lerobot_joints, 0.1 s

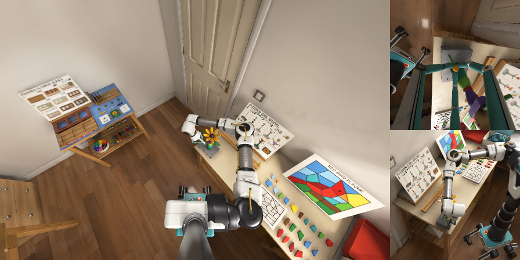R joints 88 15 -106 84 -103 92 -39, 518 -52 124, 9 -36 -93, 33 -87 37, 13, tips 0 -11 198, 11 7 199, -12 7 199. Torso joints 416. Base. Camera 53 -4 1154, 49 1 -87, 2 -100 0
{"j1.pos": 88.1, "j2.pos": 15.1, "j3.pos": -105.6, "j4.pos": 84.2, "j5.pos": -103.0, "j6.pos": 91.9, "j7.pos": -39.0, "grip.pos": 7, "thumb_x.pos": 0.0, "thumb_y.pos": -11.2, "thumb_z.pos": 198.4, "index_x.pos": 10.5, "index_y.pos": 7.2, "index_z.pos": 199.3, "middle_x.pos": -12.0, "middle_y.pos": 7.3, "middle_z.pos": 199.0, "t1.pos": 416.2, "forward.pos": 0.0, "left.pos": 0.0, "turn_left.pos": 0.0}

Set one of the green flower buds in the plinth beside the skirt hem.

{"j1.pos": 87.5, "j2.pos": 15.0, "j3.pos": -105.9, "j4.pos": 83.8, "j5.pos": -103.5, "j6.pos": 91.4, "j7.pos": -39.0, "grip.pos": 0, "thumb_x.pos": 0.0, "thumb_y.pos": -2.4, "thumb_z.pos": 195.5, "index_x.pos": -7.1, "index_y.pos": 0.5, "index_z.pos": 192.3, "middle_x.pos": 5.0, "middle_y.pos": -0.3, "middle_z.pos": 192.1, "t1.pos": 416.2, "forward.pos": -0.1, "left.pos": 0.0, "turn_left.pos": 0.0}
